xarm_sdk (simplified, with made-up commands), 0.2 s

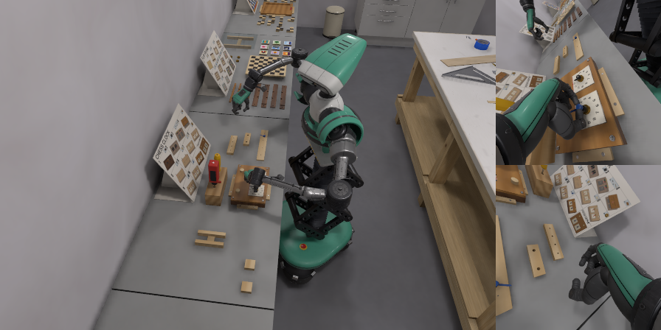R 390 -299 995, 1 -1 -100, 90 43 0, 16, tips 17 25 107, 17 69 108, 6 43 74, -10 41 66, -22 39 60. L 411 207 925, 6 -9 -99, 13 99 -8, 2, tips 18 -34 106, 18 -58 108, 6 -44 69, -10 -41 62, -22 -40 56. Base. Camera 661 1355 2155, -14 -72 -68, -98 18 1
right.set_servo_cartesian([390.0, -299.5, 994.7, 180.0, 0.8, 115.2])
right.set_gripper_position(145)
right.move_thumb(16.6, 24.8, 106.7)
right.move_index(17.3, 69.2, 107.7)
right.move_middle(6.5, 43.2, 73.8)
right.move_ring(-9.6, 40.6, 65.7)
right.move_little(-21.6, 39.4, 59.7)
left.set_servo_cartesian([411.0, 207.0, 925.5, -175.4, 4.3, 172.9])
left.set_gripper_position(20)
left.move_thumb(17.5, -33.5, 106.1)
left.move_index(18.3, -57.9, 108.3)
left.move_middle(6.5, -43.7, 69.2)
left.move_ring(-9.7, -41.0, 61.8)
left.move_little(-21.6, -40.1, 55.6)
base.move(0.0, 0.0, 0.0)

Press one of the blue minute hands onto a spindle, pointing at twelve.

right.set_servo_cartesian([390.0, -299.7, 994.9, 180.0, 0.8, 115.2])
right.set_gripper_position(144)
right.move_thumb(16.6, 24.9, 106.7)
right.move_index(17.2, 69.3, 107.7)
right.move_middle(6.5, 44.0, 73.1)
right.move_ring(-9.6, 40.4, 65.1)
right.move_little(-21.4, 39.4, 59.8)
left.set_servo_cartesian([411.2, 206.7, 920.6, -175.2, 4.6, 172.9])
left.set_gripper_position(4)
left.move_thumb(17.5, -34.0, 105.7)
left.move_index(18.3, -55.2, 107.0)
left.move_middle(6.4, -43.7, 69.7)
left.move_ring(-9.7, -41.2, 61.8)
left.move_little(-21.4, -40.2, 55.6)
base.move(0.1, 0.2, 0.0)
